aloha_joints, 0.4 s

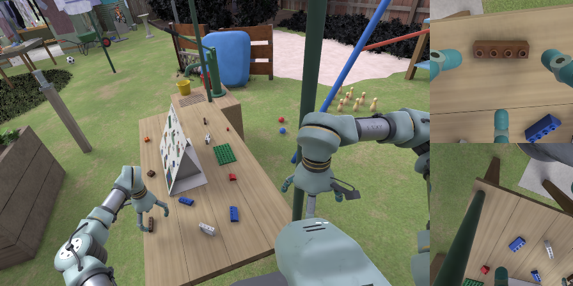R joints 109 40 -77 126 -107 126 136, 349 -157 268, 0 0 -100, 0 100 0, 142, tips 0 -82 147, 71 41 147, -71 41 147. L joints 81 42 -82 65 -131 108 20, 601 360 51, 0 0 -100, 85 53 0, 89, tips 0 53 147, 45 -26 146, -45 -26 147. Torso joints 251. Base. Camera 0 70 802, 80 -3 -60, -15 -97 -16
[1.420, 0.735, -1.431, 1.140, -2.294, 1.885, 0.350, 0.62, 0.000, 0.053, 0.147, 0.045, -0.026, 0.146, -0.045, -0.026, 0.147, 1.906, 0.697, -1.347, 2.204, -1.870, 2.191, 2.381, 1.00, 0.000, -0.082, 0.147, 0.071, 0.041, 0.147, -0.071, 0.041, 0.147, 0.251, 0.000, 0.000, 0.000]

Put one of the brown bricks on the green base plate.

[1.363, 0.725, -1.416, 1.114, -2.288, 1.824, 0.361, 0.63, 0.000, 0.052, 0.147, 0.046, -0.026, 0.146, -0.046, -0.026, 0.146, 1.906, 0.697, -1.347, 2.204, -1.869, 2.191, 2.381, 1.00, 0.000, -0.082, 0.147, 0.071, 0.041, 0.147, -0.071, 0.041, 0.147, 0.251, 0.000, 0.000, 0.000]
